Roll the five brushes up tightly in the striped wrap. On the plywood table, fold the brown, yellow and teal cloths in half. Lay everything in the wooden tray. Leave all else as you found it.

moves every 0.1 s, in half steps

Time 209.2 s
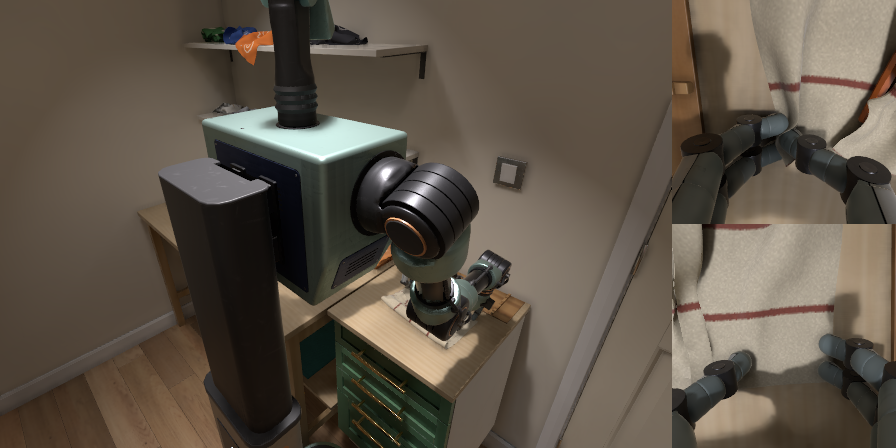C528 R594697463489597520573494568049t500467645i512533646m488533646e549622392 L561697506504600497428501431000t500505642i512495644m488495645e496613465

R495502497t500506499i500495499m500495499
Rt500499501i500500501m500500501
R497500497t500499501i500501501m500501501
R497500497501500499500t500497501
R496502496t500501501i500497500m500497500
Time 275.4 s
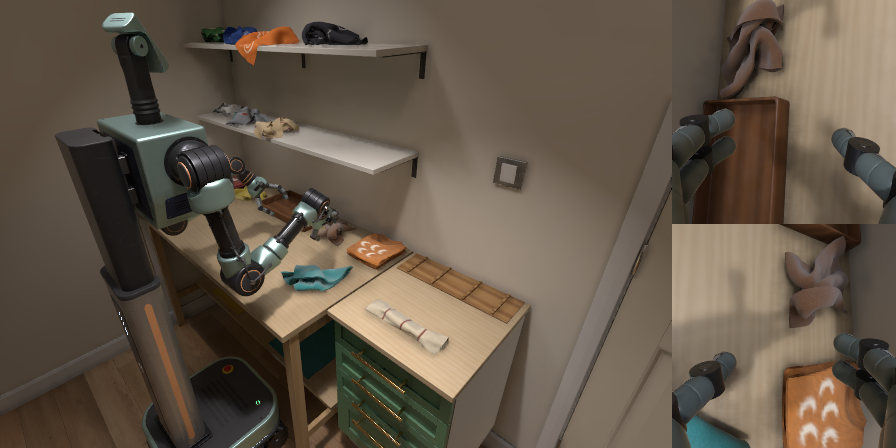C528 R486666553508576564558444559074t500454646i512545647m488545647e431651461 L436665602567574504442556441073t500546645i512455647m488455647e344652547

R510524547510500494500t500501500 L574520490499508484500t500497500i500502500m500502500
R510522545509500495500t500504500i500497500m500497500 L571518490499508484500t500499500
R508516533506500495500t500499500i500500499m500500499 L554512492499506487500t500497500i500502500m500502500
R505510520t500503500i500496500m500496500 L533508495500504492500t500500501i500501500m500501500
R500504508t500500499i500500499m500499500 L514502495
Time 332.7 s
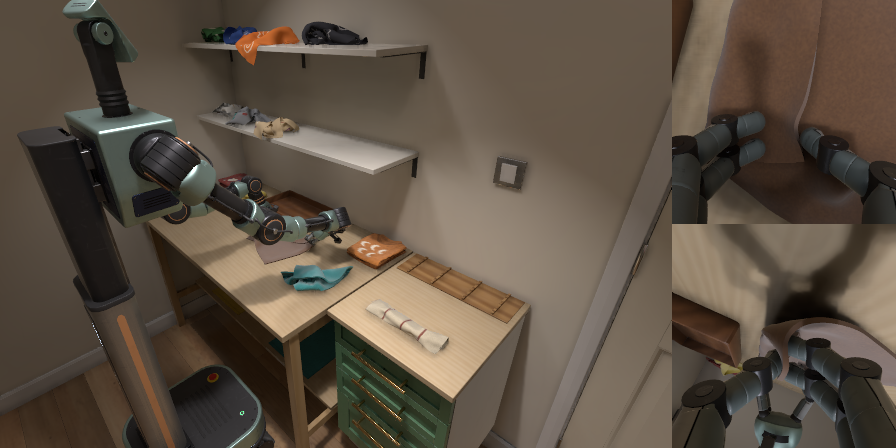C528 R470686572449564558456539419000t500494645i512507648m488505647e446624484 L425695600526596504458515411026t500521644i512478645m488478645e351639543

L500498503504500496500t500495499m500505499
L500498503504500496500i500504500m500504500
L500500503504500496500t500496500i500504500m500504500
L500500503503500495500t500497500m500503500
L499498501503500495500t500496500i500503500m500504500
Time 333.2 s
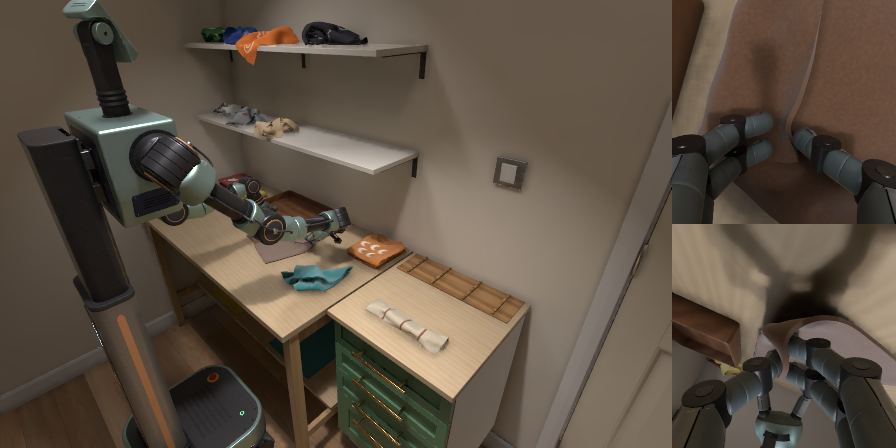C528 R470686572449564558456539419000t500494645i512507648m488505647e446624484 L425695601530595508459521411014t500515643i512484645m488484645e350639542

L499498501506500495500t500496499i500503499
L500498503506500495500i500504499m500504499
L500498503507500493500t500497499
L500500503507500493500i500503500m500503500
L500500500506500495500t500498500m500502500
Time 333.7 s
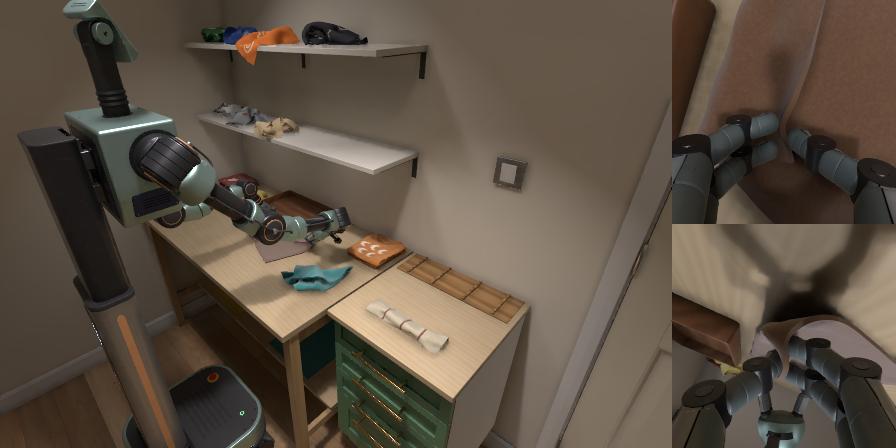C528 R470686572449564558456539419000t500494645i512507648m488505647e446624484 L426696602535593514460528413006t500511642i512488644m488488645e347640539

Lt500498500m500502500
L499498499501500499500t500498500i500502500m500502500
Lt500498500m500502500
Lt500498500i500502500m500502500
Lt500498500i500502500m500503500
Lt500498500i500503500
Lt500497499m500503499
Lt500497499i500503499m500504499
L499500499t500496499i500503499
hold
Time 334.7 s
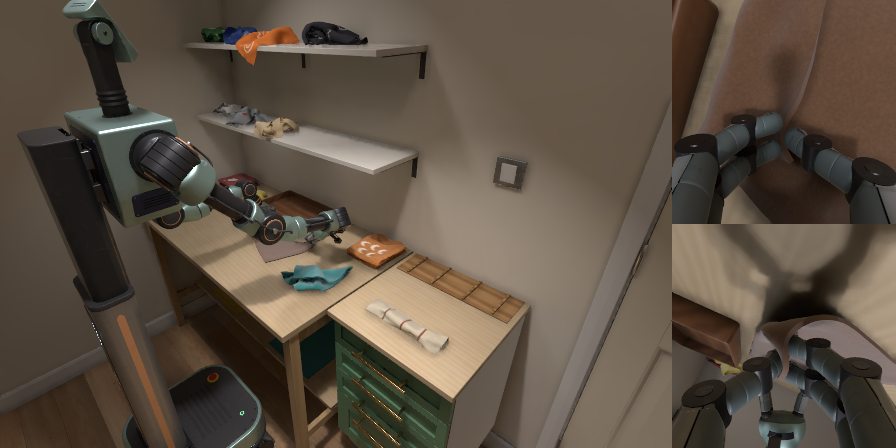C528 R470686572449564558456539419000t500494645i512507648m488505647e446624484 L426696602536592515460529413001t500509643i512491645m488491645e347641538

L497500497501500499500i500503499
L497500497502500496500i500504499
L497500497503500495500
L496498498507500493500
L497498497509500492500m500505499
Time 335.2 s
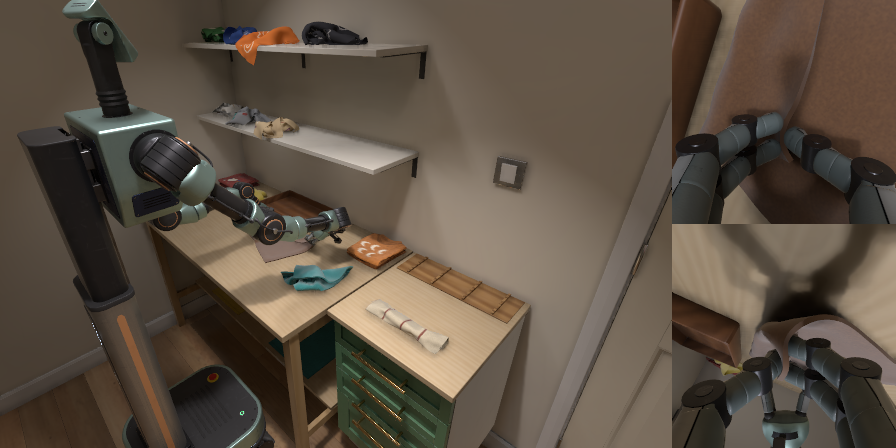C528 R470686572449564558456539419000t500494645i512507648m488505647e446624484 L426696602540590518461534414001t500509643i512491645m488491646e345641536

L497500497507500493500t500496499
L497500497506500495500
L499498499504500496500t500495498i500504499m500505498
hold
Lt500495498
L499500499i500505498
Lm500505498
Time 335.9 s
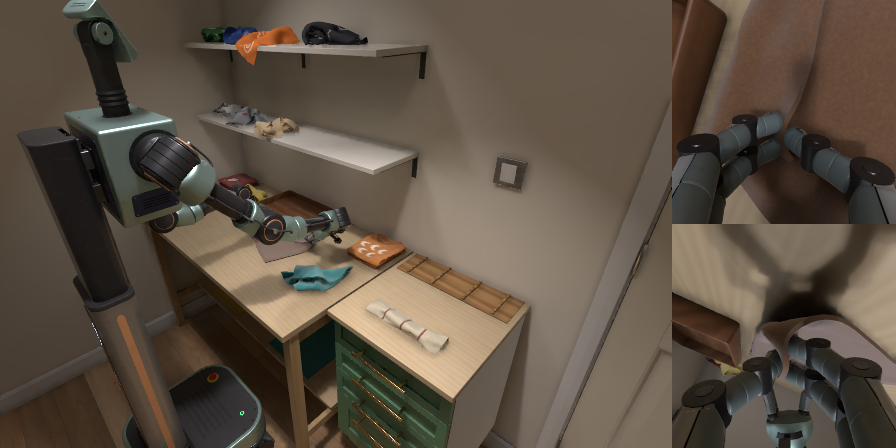C528 R470686572449564558456539419000t500494645i512507648m488505647e446624485 L426696602543587522463539416000t500509644i512491646m488491646e343642533

hold
hold
Lt500489495i500509496m500510496
Lt500481489i500516492m500517492
Lt500479488i500518491m500519491
Lt500479488
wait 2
R496494498 L500496500500502500500
R496492498 L501492501500504500500
R492486497 L503484503500506500500
R490480495501500499500 L502476506501510501500
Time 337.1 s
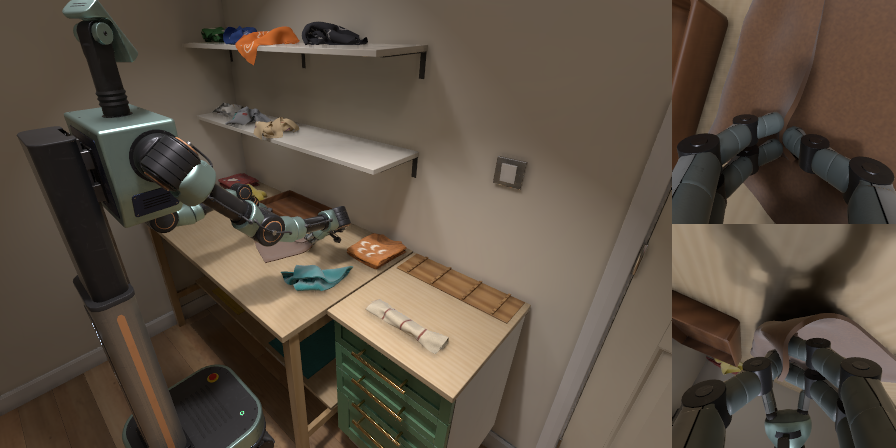C528 R469685572449564558456539419000t500494645i512507648m488505647e444626484 L426694602544588521461539417000t500508644i512492646m488492646e343642534

R486476494503500500500 L505470509501512501500t500479488
R484474491504500502500 L505466512503514500500
R481474490504498502500 L502466509504516502500
R478476490503498500500 L502464509503520503500
R477480489504498499500 L500466508503520503500
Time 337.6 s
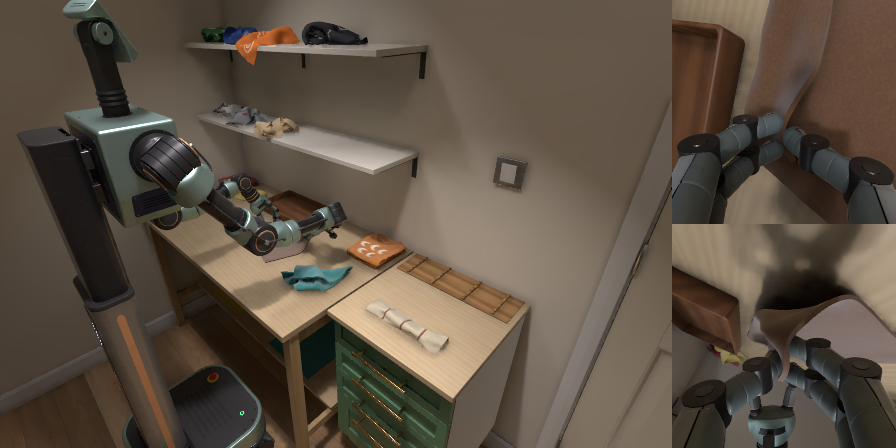C528 R465678570449562559457541420000t500494646i512507648m488505647e439631479 L427686605545588516448540425000t500508644i512492645m488493646e345641539

R475484487506498498500 L495466510504520502500
R472486487509498495500 L494466511504522502500
R471486486510498491500 L494468511504522502500
R470488484511498488500 L492470512506522500500
R467490484509496486500 L489474512506522500500
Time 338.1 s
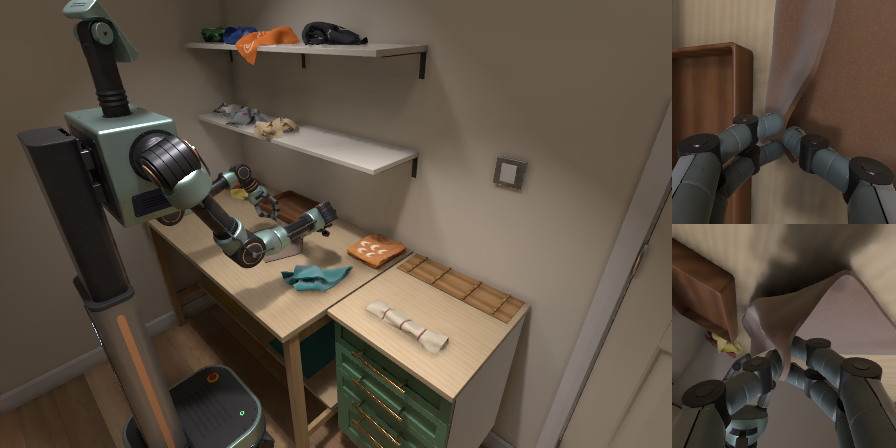C528 R458675567452561563462550422000t500495645i512508648m488500644e430637473 L426678608546588511434542438000t500508644i512492645m488493646e344640546

R467492484508496488500m500485491 L488482511503520500500
R468496485508496488500m500488493 L490488509503516500500
R468500485508496488500 L487494506504514499500
R467502484505494488500 L483498502506512498500t500482489i500511495m500518491
R468504483505494488500 L479500495507510499500
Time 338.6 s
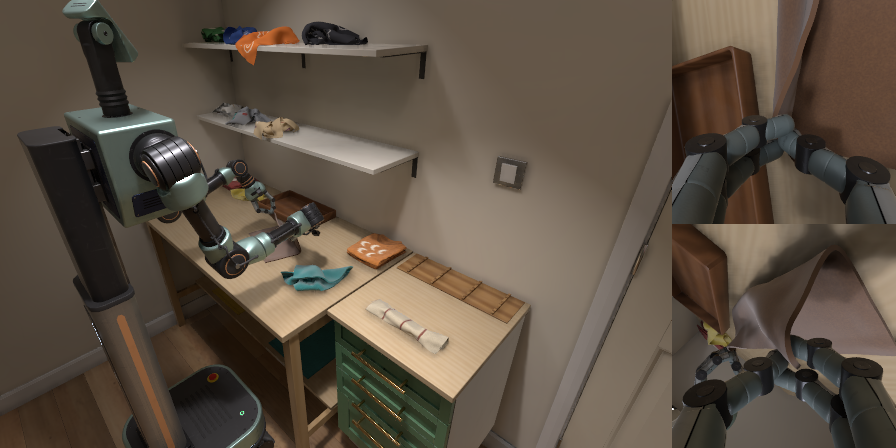C528 R450675563457562565472559425000t500495645i512508648m488497643e419641467 L423675610548587508425545451000t500504642i512499642m488493646e340640550

R470506484506494489500 L475502490507508499500
R471508486506494489500 L472506487507508496500t500481489
R471512486505494488500 L472508487507506496500
R475512487503494489500 L475508487509504498500
R479510489503494492500 L480508486506502498500i500511494
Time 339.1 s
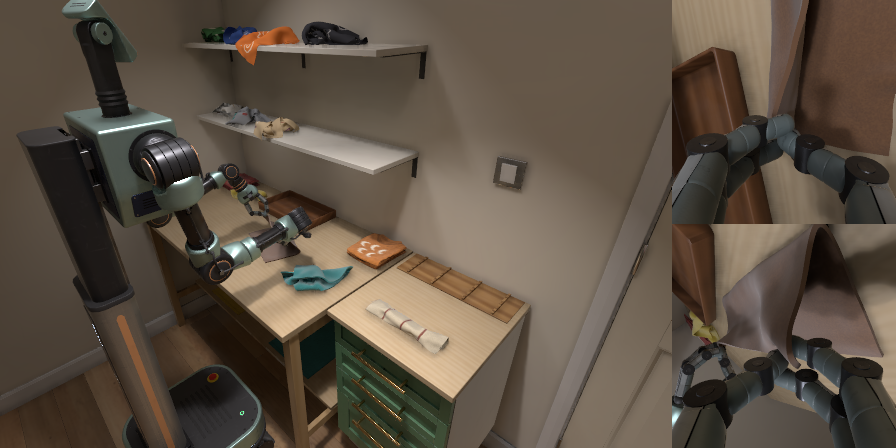C528 R442678559460564566483565426000t500495645i512508648m488497643e410643464 L416677607550586511423550459000t500504642i512499643m488493646e332643546

R485506492 L485506489504502499500m500519490
R492504494501498499500 L492504494
L497502497501500499500
R499500499 L497500497
hold
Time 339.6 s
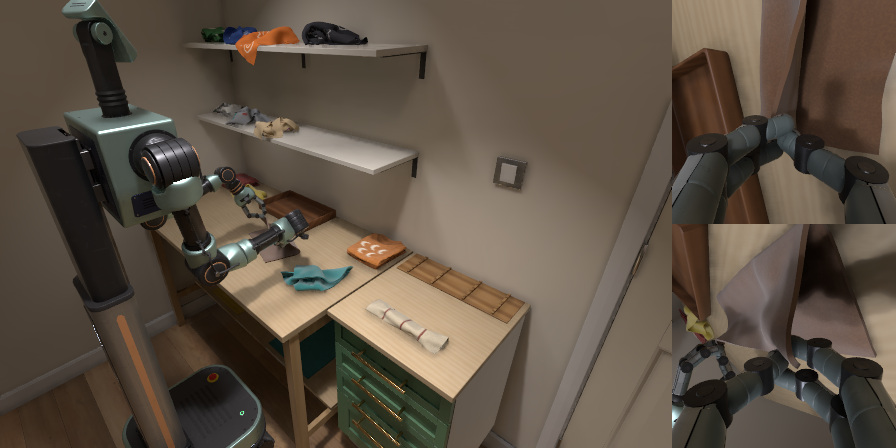C528 R440679558460564566485566427000t500495645i512508648m488497643e408643463 L414678606551585512424552461000t500504642i512499643m488493646e328643544

hold
hold
hold
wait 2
R499498499500500497500
R497500497 L496500498
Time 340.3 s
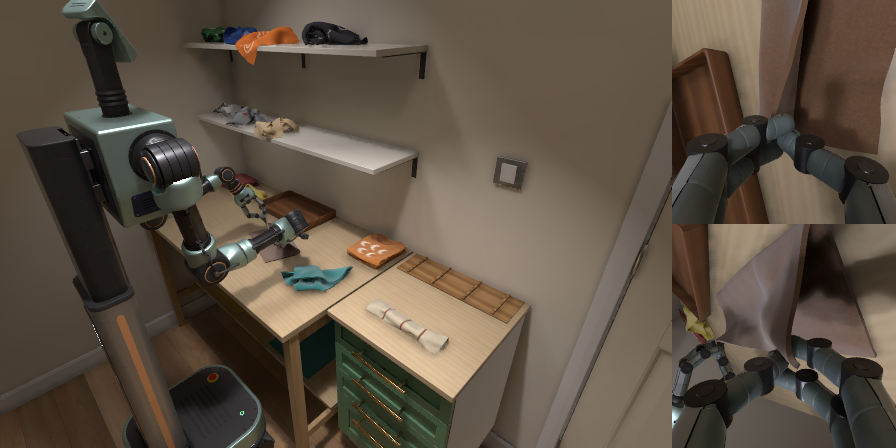C528 R440679558460564566486566427000t500495645i512508648m488497643e407643463 L414678606551585512424552461000t500504642i512499643m488493646e328643544

R492500497501498499500 L492502497
R485504495504494499500 L483506493503500500500
R479506492506490498500 L479510492
R476510492506490498500 L476512492503500500500
R478510493506490498500 L476512492504500499500
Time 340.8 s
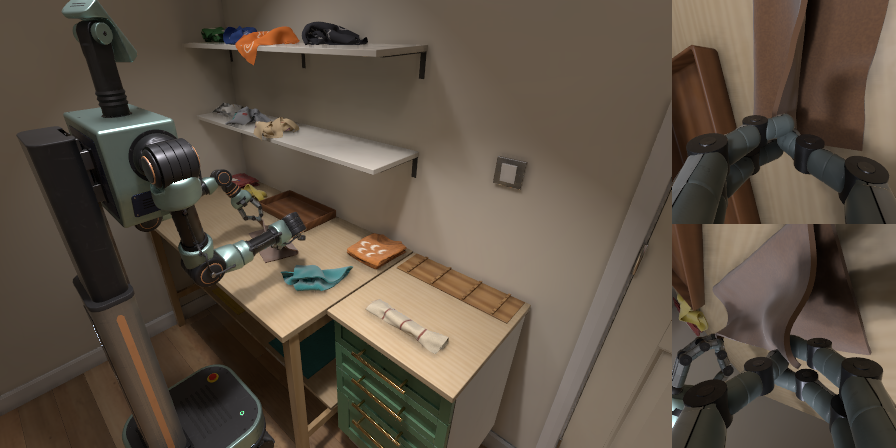C528 R436681557458563566492569428000t500495645i512508648m488497643e405643462 L410681605551585514424552462000t500504642i512499643m488493646e324644542

R481510493506490498500 L478514490504500499500
R479512492506490498500 L478516490504500499500
R481514490506490498500 L479518489504500502500
R481514490506490498500 L481518490504498502500
R484514491506492500500 L482518489504498499500
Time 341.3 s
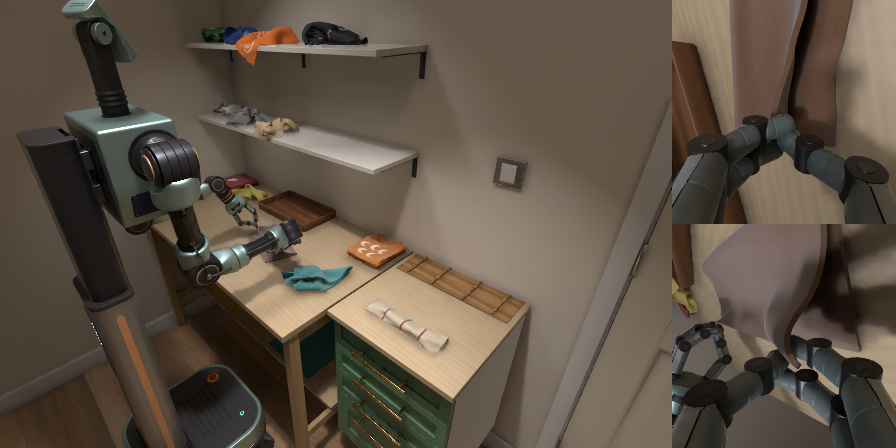C528 R431685555453560565500573432000t500495645i512508648m488497643e403643460 L404686602551584517424553463000t500504642i512499643m488493646e318644537

R485516492506492500500 L484520491504498499500
R486518491504490499500 L484522491506498500500
R486518491504490499500 L486522491506498500500
R492512494503494500500 L491514492
R495508494503496500500 L493508495503500500500
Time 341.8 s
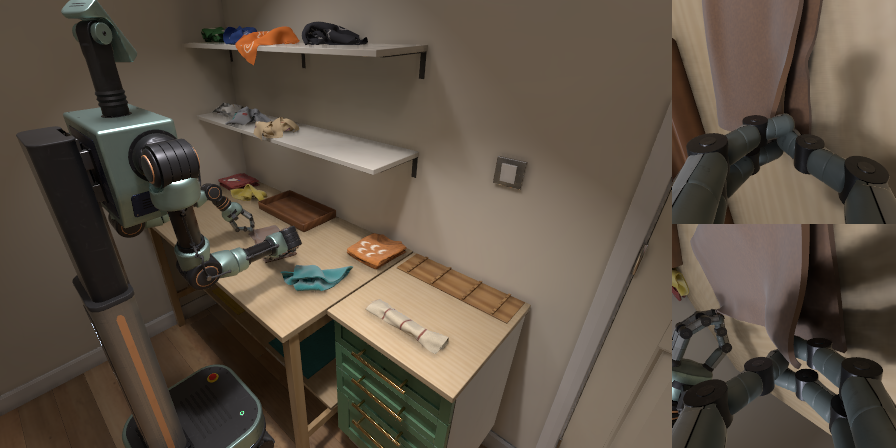C528 R427689553448558563505576435000t500495645i512508648m488497643e403644459 L401691601551583521425555464000t500504642i512499643m488493646e314644533

R497502497
L500500497
L500498497
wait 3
Rt500524485
Rt500517490i500483491m500494496 Lt500488494i500506497m500514494
R499496499t500506497i500492496m500503501 Lt500501500i500496501m500503498
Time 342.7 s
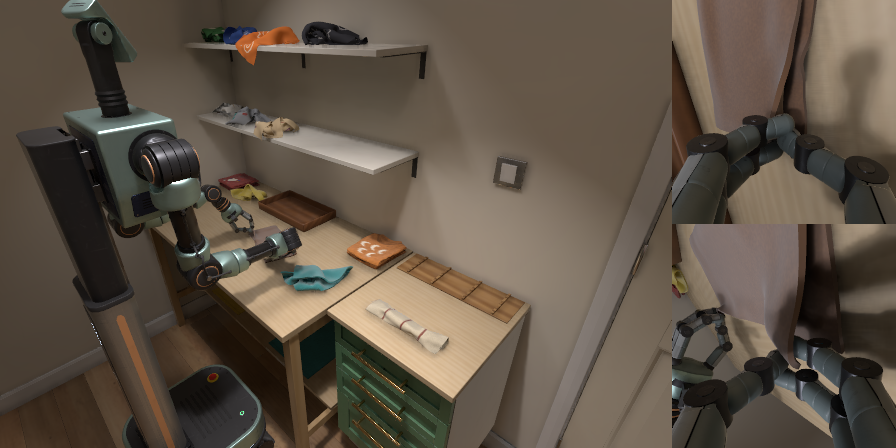C528 R427690553448557563506576435000t500495645i512508648m488497643e403644459 L400692600551583522424555465000t500504642i512499643m488493646e313644532

R499494499t500491500i500506498m500516503 L499496499t500511503i500487503m500494500
Rt500495501i500501499m500510503 Li500489503m500495500
R500494494t500485501i500509499m500519503 L497494497t500515503i500487503m500489501
R502494490t500493501i500504500m500508501 L493492495t500506501i500494501m500494501
R507494478t500491500i500508500m500510500 L481488490t500507500i500492500m500493500
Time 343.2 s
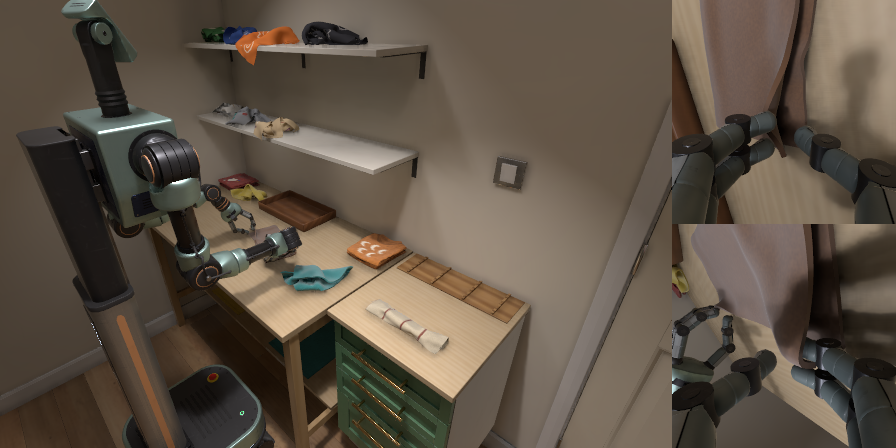C528 R427689553448557563506576436013t500484646i512514647m488515647e403644459 L400691600551583522424555465016t500518646i512485647m488484647e313644532

R513492467t500498500i500503500m500503500 L471482486t500503500i500496500
R519486464503496497500t500494500i500507500m500506500 L474474486499500499500t500506500i500493500m500494500
R525478467505490493500t500497500i500504500m500503500 L485468489496500498500t500503500i500496500
R523476474511484488500t500495500i500505500m500505500 L495470491492498500500t500504500i500495500m500495500
R519474486514480482500 L499474493489498499500t500503500i500496500m500496500
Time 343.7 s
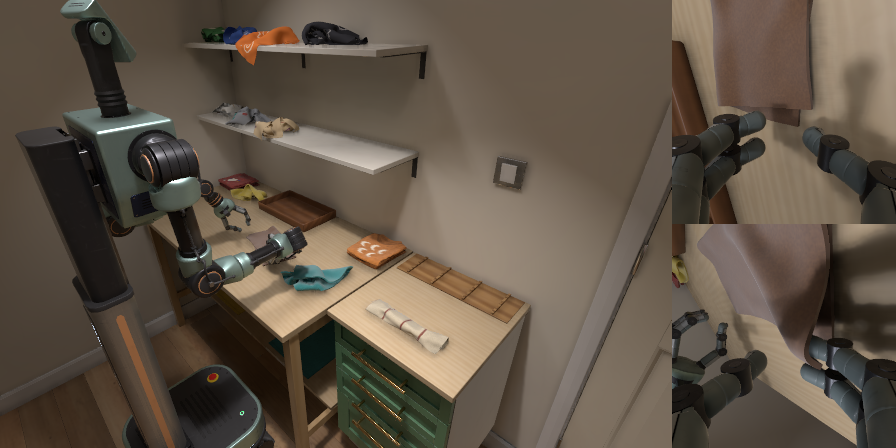C528 R432685544446557562514578439026t500478646i512521647m488521647e408645452 L395685597551584519425555463029t500523646i512478646m488478647e306643533

R518474490517478480500t500496500i500503500m500504500 L500474494487500498500t500503500
R513474491517476480500i500503500m500503500 L500476494487500498500i500498500m500498500
R510474491517476480500 L500478494487500498500
R510474494517478480500t500498500i500503500m500502500 L500480494489500499500t500502500i500498500m500499500
R509476495517478480500i500502500m500502500 L503480495489500499500m500499500
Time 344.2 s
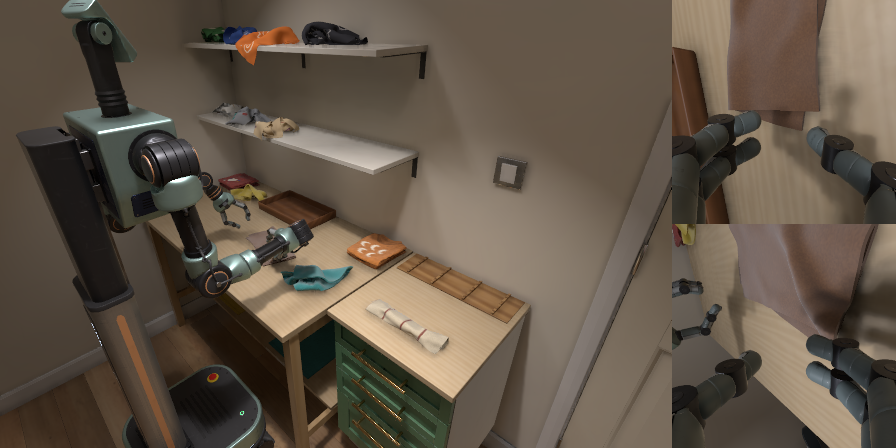C528 R436679542445559559538581456033t500474646i512525647m488525647e413644451 L395679596553584511426552457035t500526646i512475647m488475647e305642539

R509476495515476478500t500498500i500502500m500502500 L503480495489500497500t500502500i500498500m500498500
R510474496515476478500 L502480496489498497500
R510474496517478480500t500498500i500502500m500502500 L502480496489498499500t500502500i500498500m500498500
R509476495517478480500 L502478496490500501500
R509476498515478478500t500497500i500503500m500503500 L503478495490498498500t500502500i500498500m500498500
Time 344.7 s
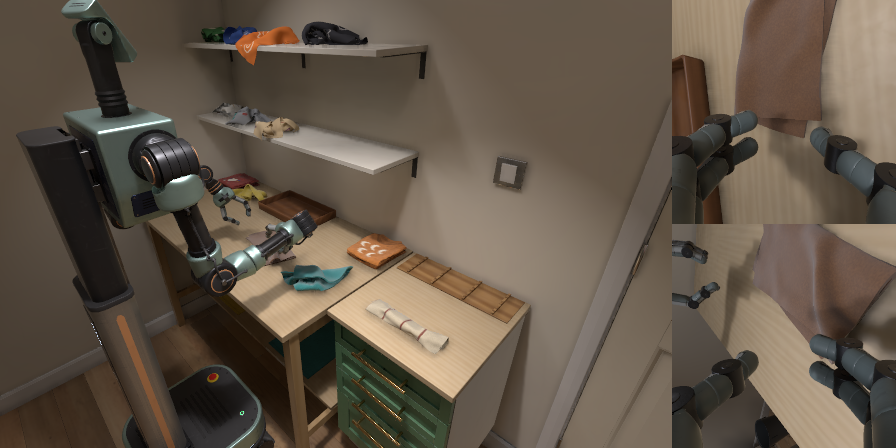C528 R439672541444561556563575481039t500471646i512528647m488528647e416644452 L396674595553584502427547451040t500529646i512472647m488472647e304641544

R509474498515478478500 L503476495492498497500m500498500
R509474498515480478500t500497500i500503500m500503500 L503476497493498498500t500502500i500498500m500497500
R510474499516480475500 L504476496492498500500i500498500m500498500
R510476499514480477500t500498500i500502500m500502500 L504476496492498500500t500503500i500497500m500498500
R510476499514480477500 L504476496492498497500t500502500i500498500
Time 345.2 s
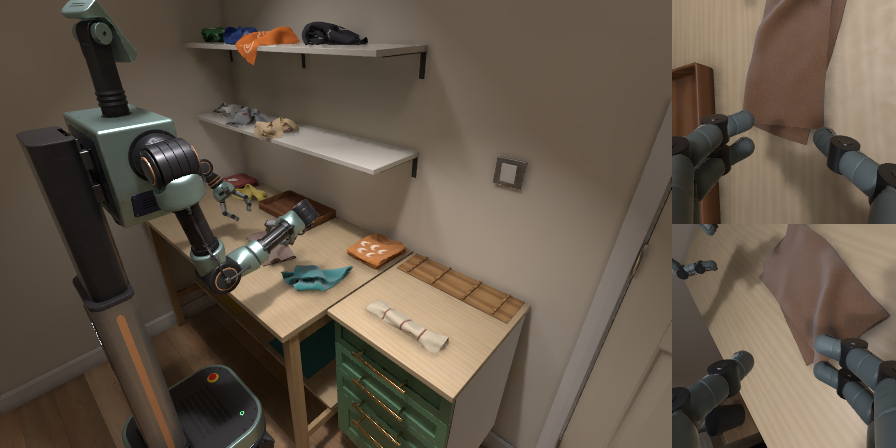C528 R442665541447565555580560505046t500468646i512531647m488531647e418644454 L397668594555584496429544445045t500532646i512469647m488469647e305640549

R510476499516480475500t500498500i500502500m500502500 L503478497493498498500t500503500i500498500m500498500
R508476500514480474500 L502480496493498498500m500498500
R508478500514482474500t500497500i500503500m500503500 L503478495493498498500t500502500i500498500m500497500
R507478502513482475500i500502500 L504478496493498498500i500498500
R508480500513482475500i500502500m500503500 L504480499493498498500t500502500i500497500m500498500
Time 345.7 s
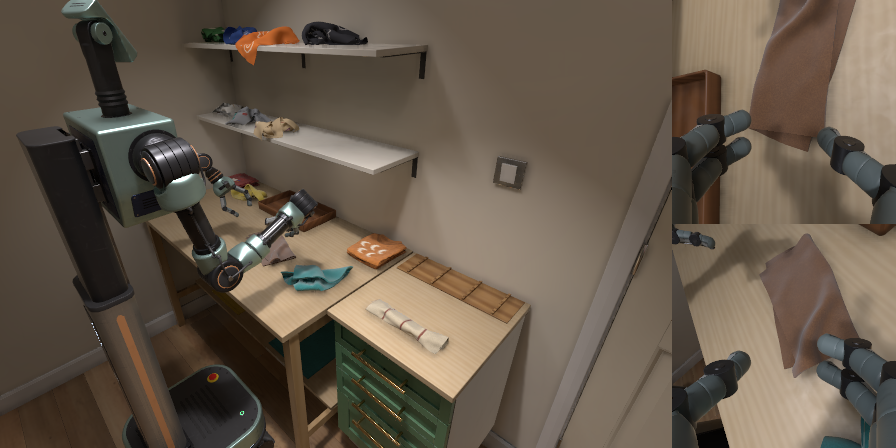C528 R445660542453569555588540525050t500466646i512533647m488533647e419643456 L398663593556582492431542441050t500534646i512467647m488467647e305639553

R510480502514482474500 L504480499494498500500i500498500
R507482502513482472500t500498500i500502500m500502500 L503482497494498500500t500502500i500498500m500498500
R507480502513484472500 L504480496496498498500
R505482503514484474500t500498500i500502500m500502500 L504482499496498498500t500502500i500498500m500498500
R505484503514484474500i500502500 L504482499496498498500m500498500
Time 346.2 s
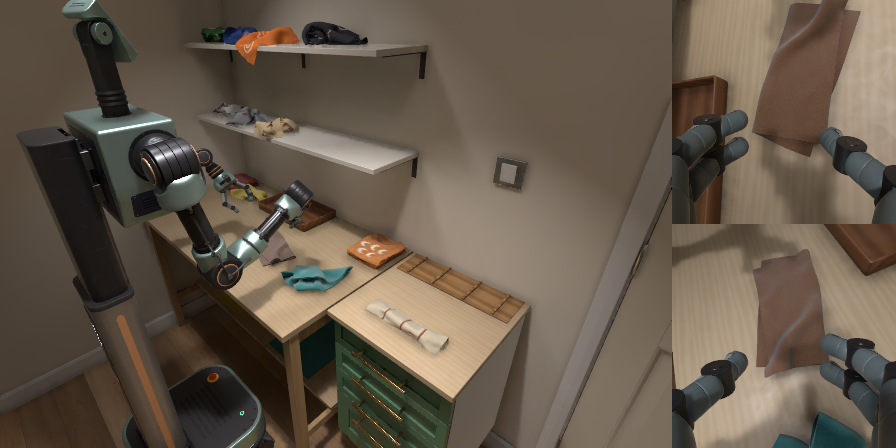C528 R447655543463573557589510545055t500463646i512536647m488536647e418643458 L400657593557581489433539437055t500537646i512465647m488465647e306639556

R507484505513484472500t500498500i500502500m500502500 L506482498496496498500t500502500i500498500m500498500
R507484505513484472500 L506482498497496500500i500498500m500498500
R507484505513484472500 L504484499497498500500
R504488502510488481500 L503488497497498500500t500501500
R503492500506494489500 L501492499
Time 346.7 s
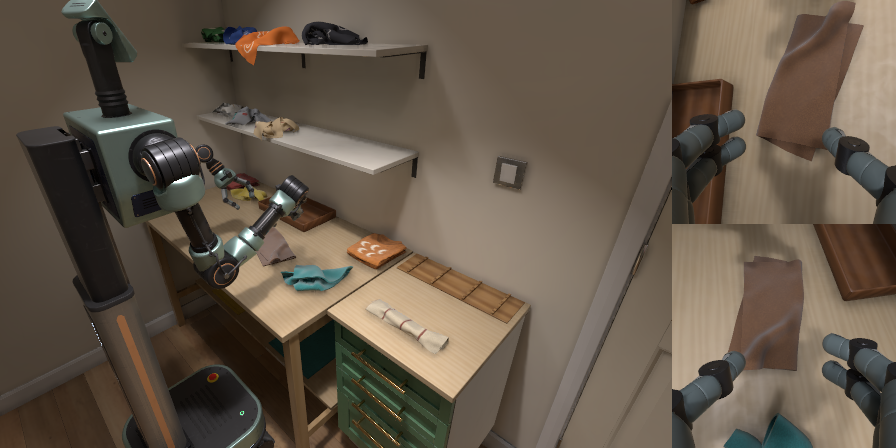C528 R449651545472574561581484557059t500461646i512537647m488537647e415643460 L401654593558581488434537434059t500538646i512463647m488463646e308638558

R501496499503498495500
hold
R499498499
hold
hold
L500508497500500503500
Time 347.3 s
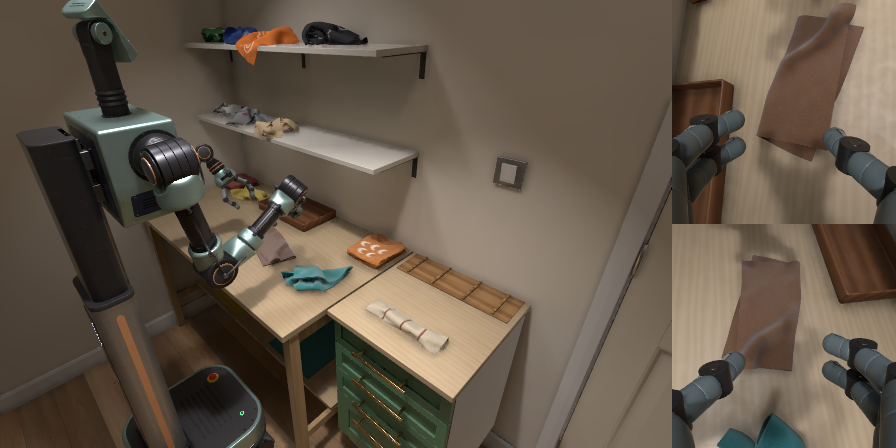C528 R450651545473574561580482557059t500461646i512537647m488537647e414643460 L401654593558581488434537434059t500539646i512463647m488463646e308638558

L500520497501502507500t500499500i500501500m500501500
L502540496504504513500
L503558495506504519500i500501500m500501500
L503568492507504523500t500494500i500504500m500504500
L503568492507504523500t500497500i500503500m500503500
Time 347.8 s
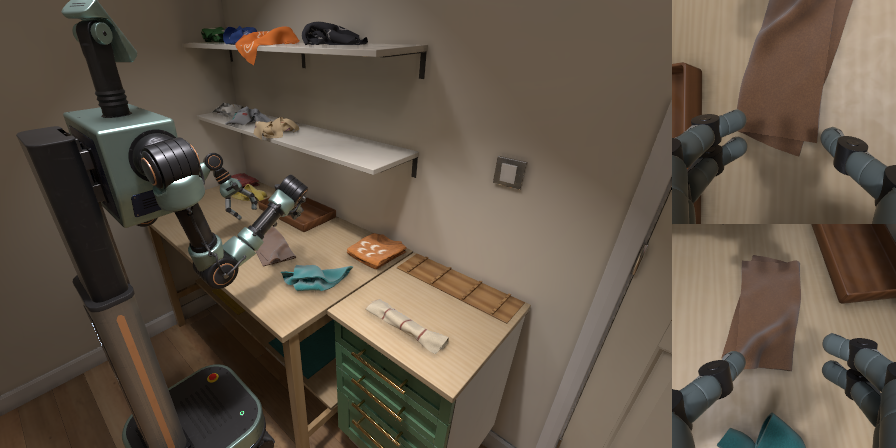C528 R450651545473574561580482557059t500461646i512537647m488537647e414643460 L402668592544589489427529438054t500536646i512465647m488465647e319642550

L503566495510502523500t500494499i500505499m500505499
L502568496510502523500t500487497i500511498m500511498
L503566495511500522500t500497500i500502500m500502500
L503568495513498523500t500492499i500506500m500506500
L502566496514498522500t500503501i500500501m500500501
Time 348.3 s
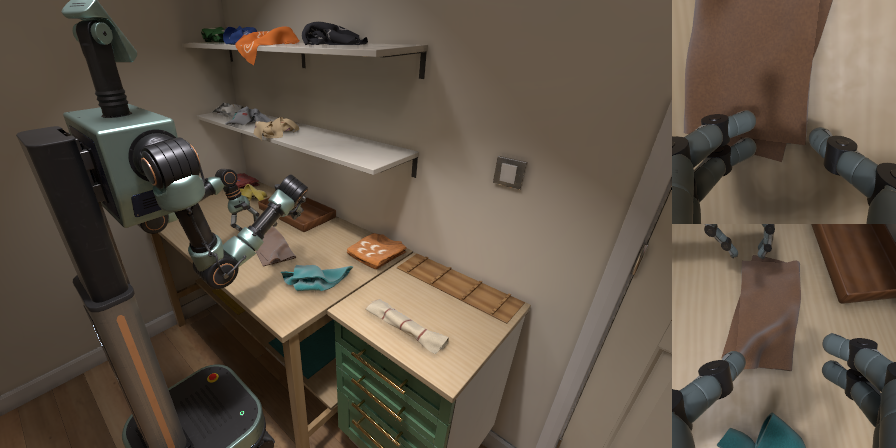C528 R450651545473574561580482557059t500461646i512537647m488537647e414643460 L403687591524597498422518440038t500527644i512472646m488472646e332644538

L503560497514498519500t500496500i500503500m500503500
L501542499512498513500t500502501i500500501m500500501
L501524499508498509500
L499510499
hold
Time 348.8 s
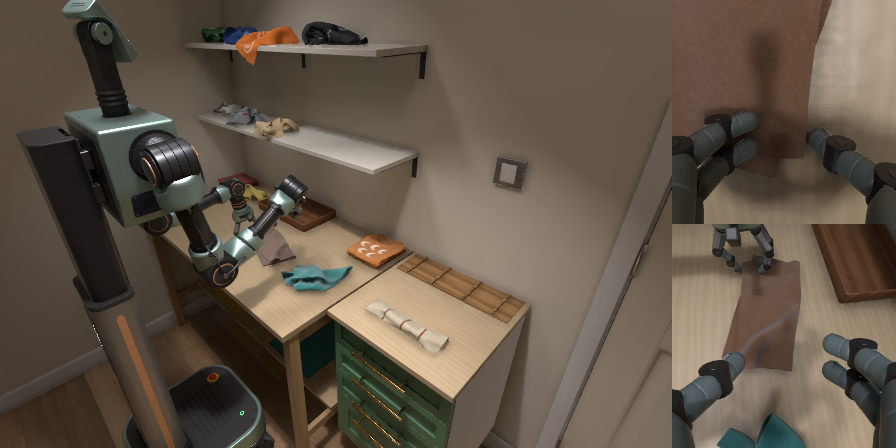C528 R450651545473574561580482557059t500461646i512537647m488537647e414643460 L403696591515599505421515441038t500528645i512472647m488472647e338643532

hold
hold
L500498500501500499500i500501500m500501500
L500498500503500497500t500498500i500503500m500503500
L500500500504500496500t500497499i500503499m500503499
L503500500t500493499i500505499m500505499
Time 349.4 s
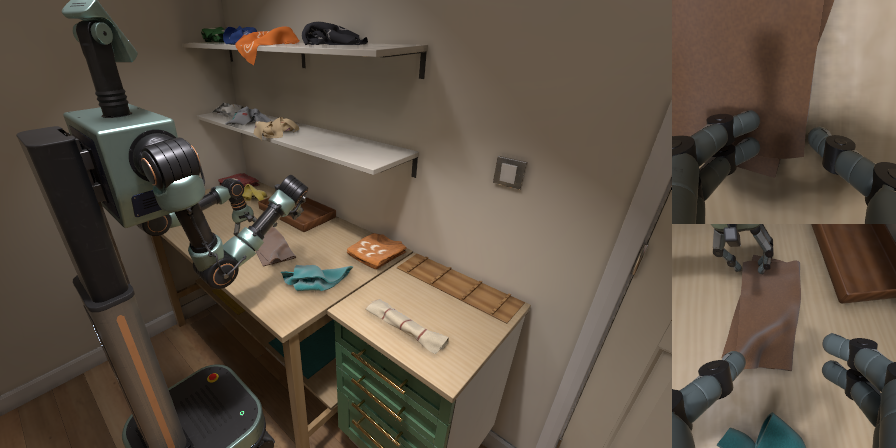C528 R450651545473574561580482557059t500461646i512537647m488537647e414643460 L403696592516598506421517441036t500527645i512474647m488474647e338643531

L503500500503500497500t500491498i500507498m500507498
L504498502
L501498501t500494499i500506499m500506499
L501498501t500496499
L503498503497500503500t500496500i500504500m500504500
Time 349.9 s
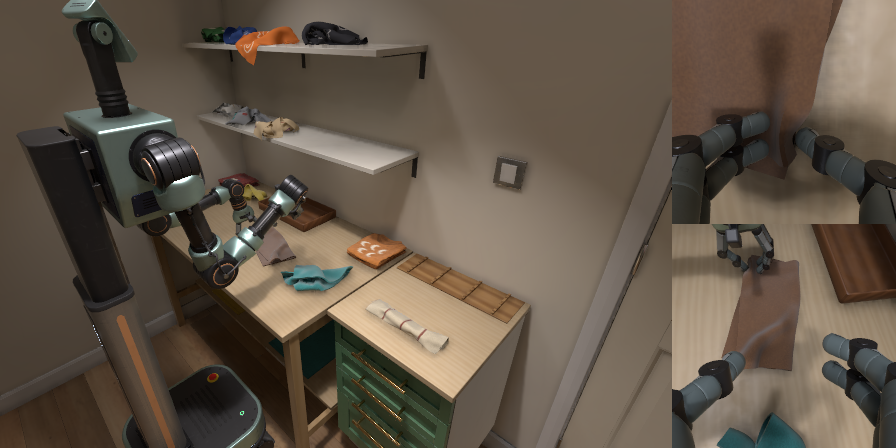C528 R450651545473574561580482557059t500461646i512537647m488537647e414643460 L404696592518598508421519441018t500517643i512482645m488482645e338643531

L503496503496500504500t500497500i500504500m500504500
L503496503496500504500t500497500m500504500
L504496502497500503500t500497500i500504500m500504500
L504496502t500496499
L501496501501500499500i500503499m500503499
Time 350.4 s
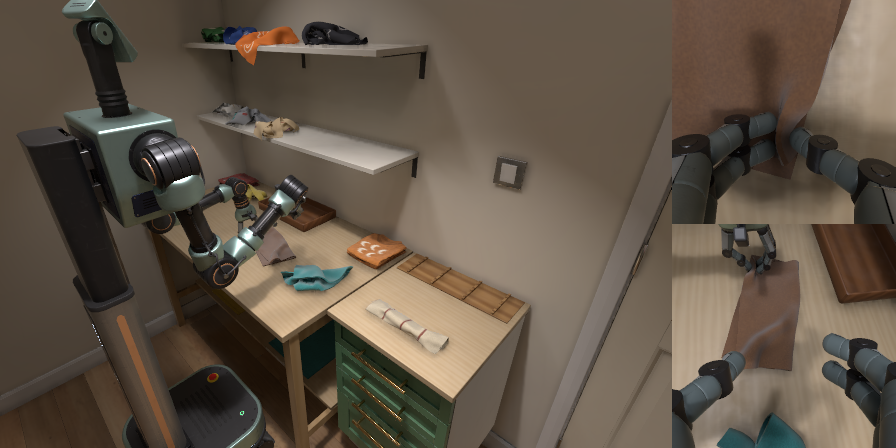C528 R450651545473574561580482557059t500461646i512537647m488537647e414643460 L405696593515599505421515441009t500513643i512487645m488486645e340643534

L501498501504500496500t500497499i500503499m500503499
L501498501506500495500t500497500m500503500
L503498500506500495500i500502500
L501500499503500495500i500502500m500502500
L499500499t500497499i500503500m500503499
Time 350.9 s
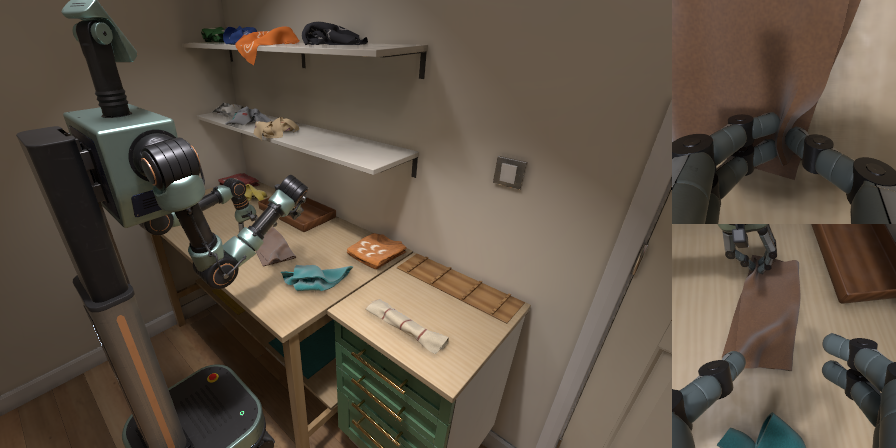C528 R450651545473574561580482557059t500461646i512537647m488537647e414643460 L406696594519598509422521441004t500510643i512489645m488489645e339643532

Lm500504499
Li500503500
Lt500497499
Lt500494498i500505499m500505499
Lt500486493i500511495m500511495
Lt500480489i500516492m500517492
Lt500480489i500516492
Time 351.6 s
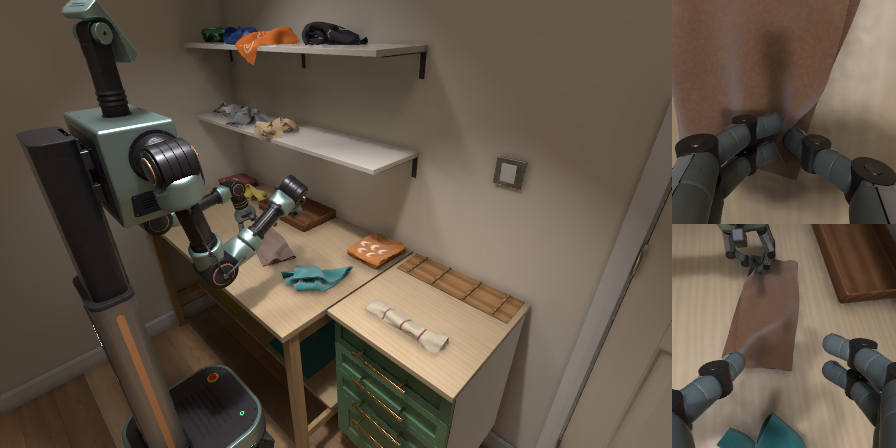C528 R450651545473574561580482557059t500461646i512537647m488537647e414643460 L406696594519598509422521441000t500508643i512492645m488492645e339643532

hold
hold
L500494500t500481489m500516493
L500490503503502500500
L501482504503504500500i500516493
L501478507500506500500
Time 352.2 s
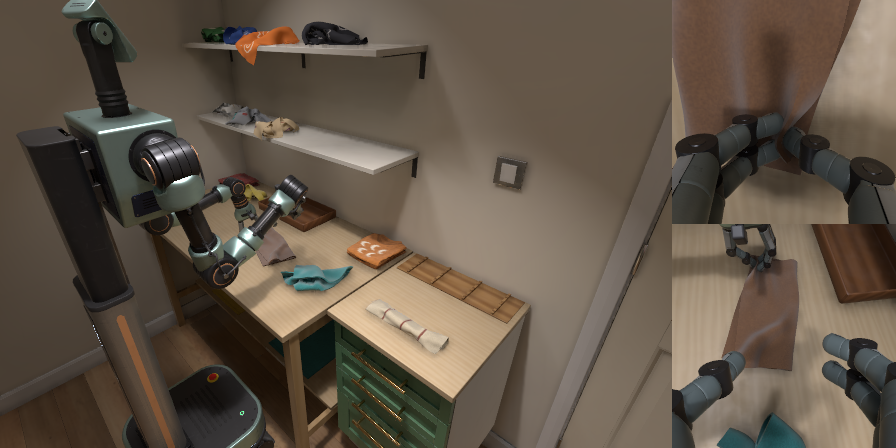C528 R450651545473574561580482557059t500461646i512537647m488537647e414643460 L406694594519598510421521442000t500507643i512492645m488492645e339643532

L504476510500506500500
L504478513501508501500
L503478516503508500500
L505478517503508500500t500480489
L505482517501508501500
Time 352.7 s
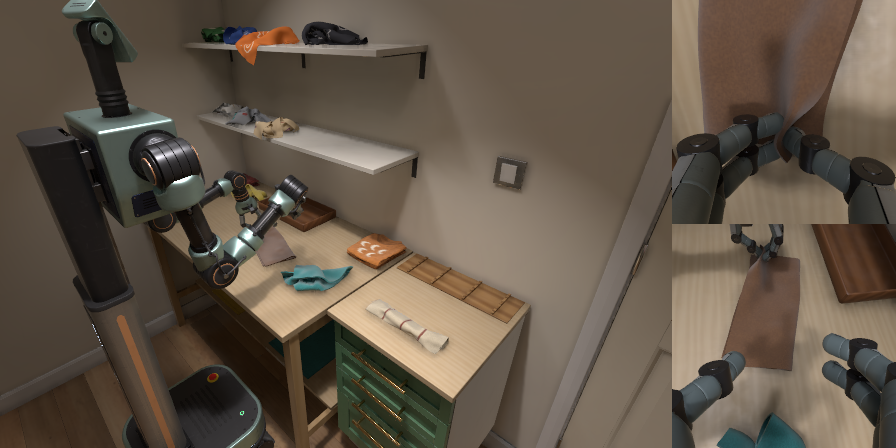C528 R450651545473574561580482557059t500461646i512537647m488537647e414643460 L408688598520598510417522449000t500507643i512492645m488492645e341642537

L506482519501510501500
L503486519503512500500
L502490517504512499500i500516492m500516492
L497504508507508496500
L493516498509506495500
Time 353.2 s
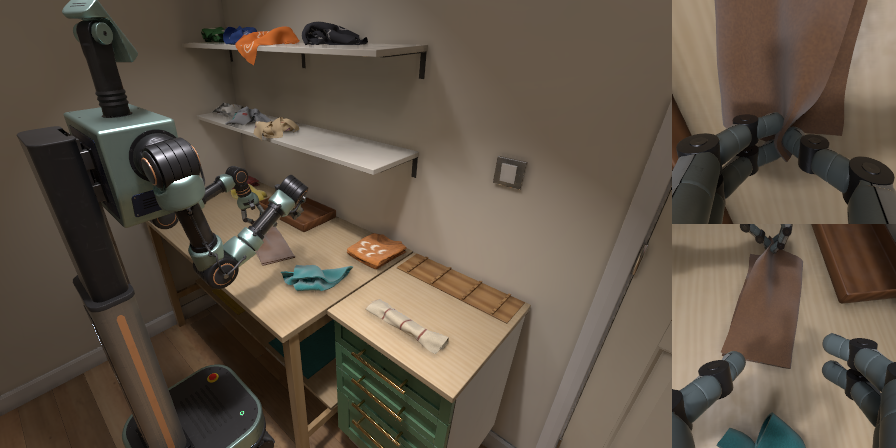C528 R450651545473574561580482557059t500461646i512537647m488537647e414643460 L409686603521597511413524457000t500507643i512492645m488492645e341642541

L491522492507504493500
L492522491506502495500
L493522493
L496522490
L498516491
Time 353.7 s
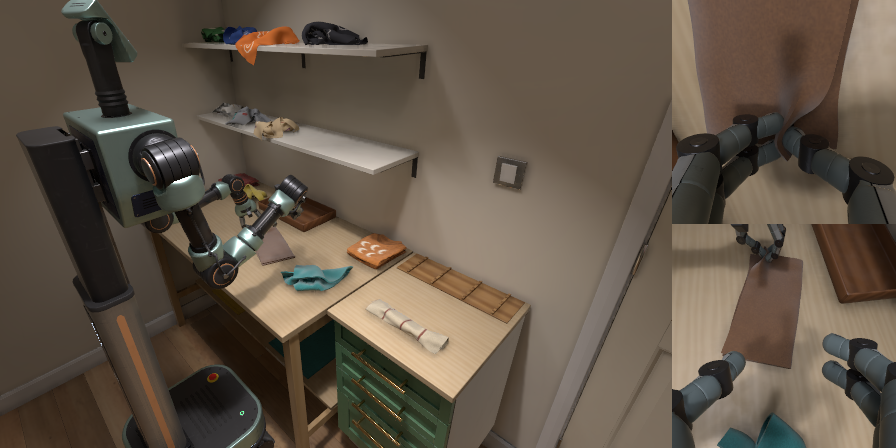C528 R450651545473574561580482557059t500461646i512537647m488537647e414643460 L407692601524596515413528460000t500507643i512492645m488492645e337643536

L498508494
hold
L497500497
hold
hold
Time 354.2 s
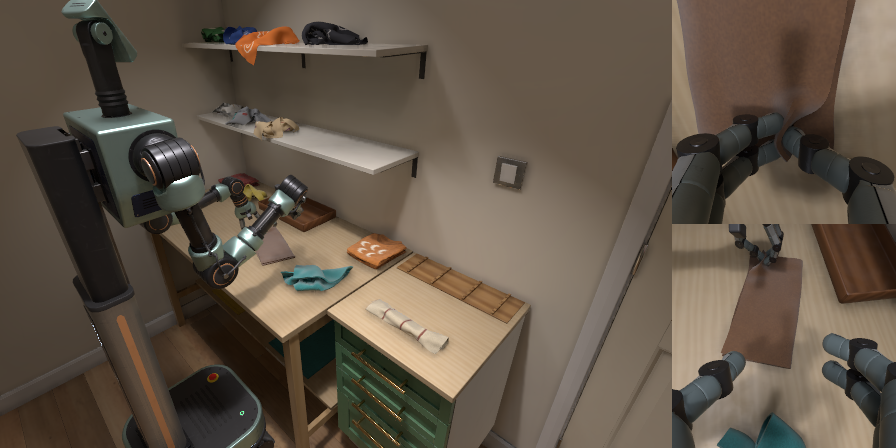C528 R450651545473574561580482557059t500461646i512537647m488537647e414643460 L407694601524596515413528460000t500507643i512492645m488492645e337643535

L500504500497500503500
L500508500496500504500
L500504500493500507500
L497500500488500511500
L496498498489500512500t500486493i500512495m500511495
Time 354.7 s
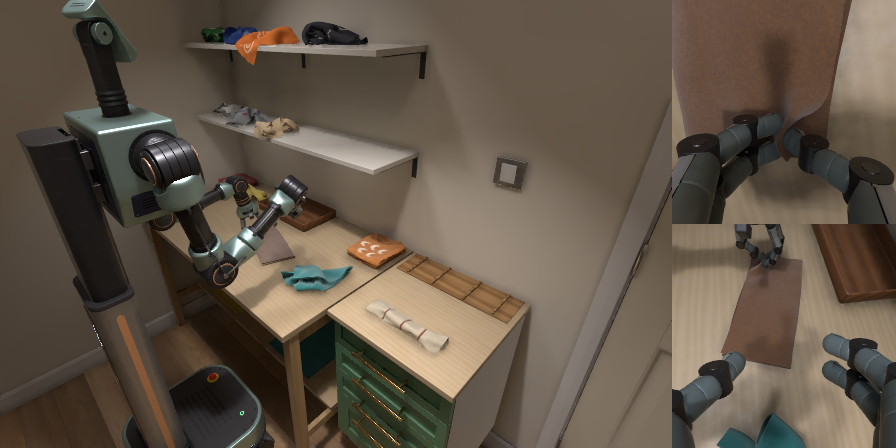C528 R450651545473574561580482557059t500461646i512537647m488537647e414643460 L407695601518598508411519458000t500507643i512492645m488492645e339643539

L496498498491500511500t500499499i500501499m500501499
L495498497490500509500t500507502i500494501m500494501
L495496497491500508500t500509502i500492501m500492501
L495496497494502505500t500511503i500490502m500490502
L495498497496502504500t500507501i500494501m500493501
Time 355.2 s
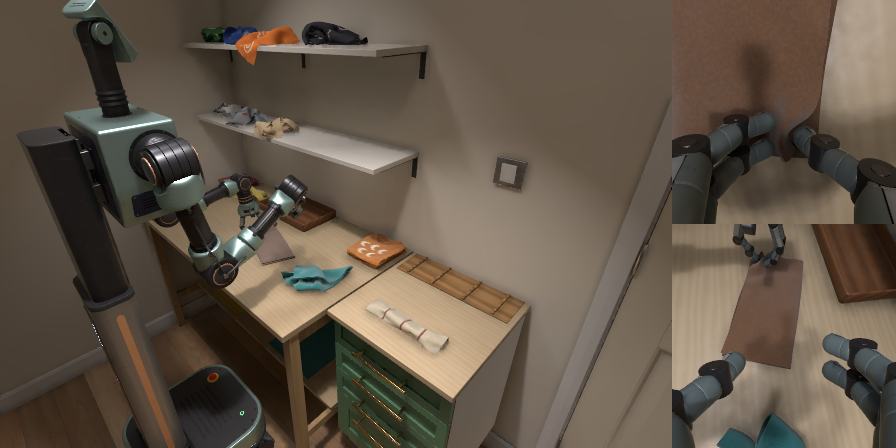C528 R450651545473574561580482557059t500461646i512537647m488537647e414643460 L406695600511599501410510458014t500516645i512485646m488485646e343641543

L492498497496500504500t500505500i500495500m500495500
L493498495t500503500i500497500m500497500
L495498497497500503500t500504500i500496500m500496500
L495498497t500504500i500496500m500496500
L493498498499500501500t500505500i500495500m500495500
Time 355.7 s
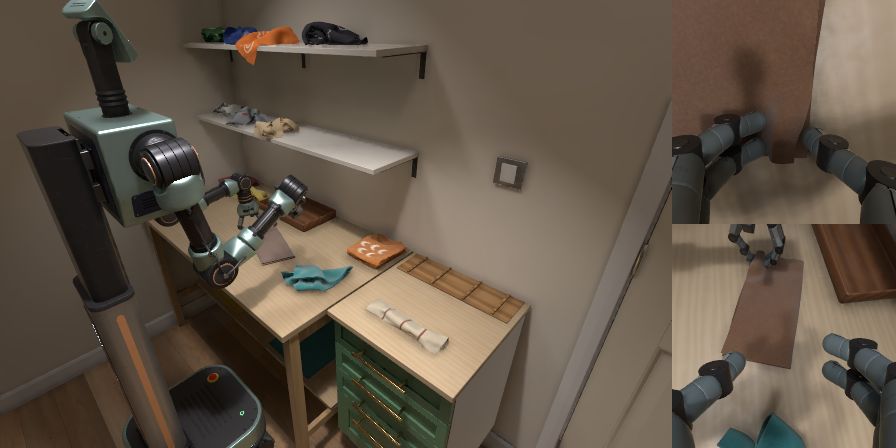C528 R450651545473574561580482557059t500461646i512537647m488537647e414643460 L404695599508600498410506458028t500523646i512478647m488478646e343641545

L492498497
L493498495499500501500t500505500i500495500m500495500
L493498495
Lt500504500i500496500m500496500
L496500498
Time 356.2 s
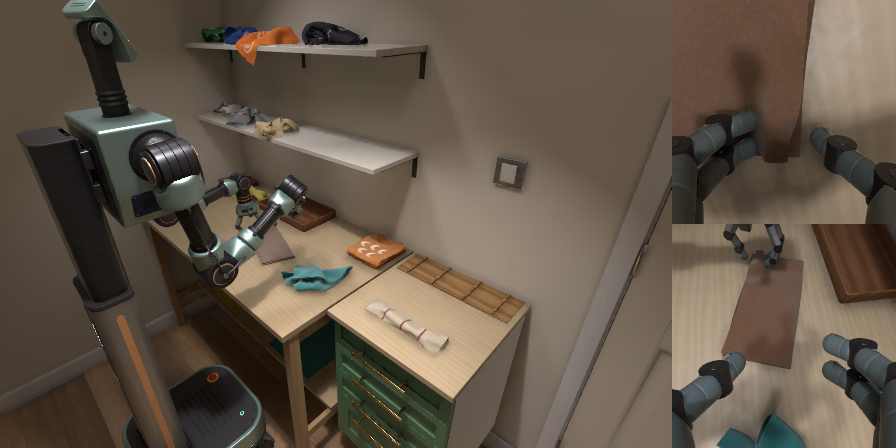C528 R450651545473574561580482557059t500461646i512537647m488537647e414643460 L403695599507600497410505458040t500529646i512472647m488472646e342641544

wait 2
L499498499
hold
L499496499
L499488499
L499476499
L499454499
